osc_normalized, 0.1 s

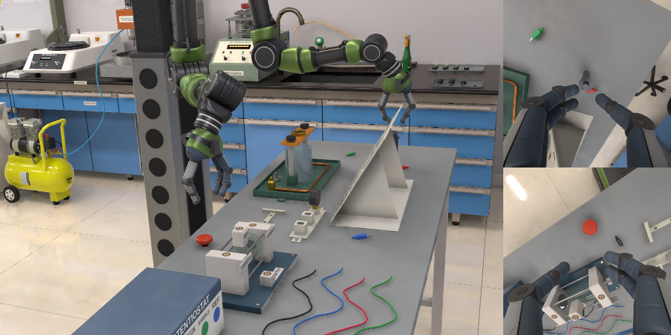R 250 -514 150, 0 0 -100, 42 91 0, 51, tips 0 -34 145, 12 33 146, -12 34 147. L 551 228 150, 0 0 -100, 96 27 0, 24, tips 0 21 146, 12 -20 146, -12 -20 147. Base. Camera 860 -1694 651, -37 87 -32, 93 37 -5

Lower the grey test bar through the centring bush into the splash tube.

[0.000, 0.000, 0.000, 0.000, 0.000, 0.000, 0.20, 0.000, 0.000, 0.000, 0.000, 0.000, 0.000, 0.000, 0.000, 0.000, -0.002, 0.000, -0.041, 0.000, 0.000, 0.000, 0.63, 0.000, 0.000, 0.000, 0.000, 0.000, 0.000, 0.000, 0.000, 0.000, 0.000, 0.000, 0.000]
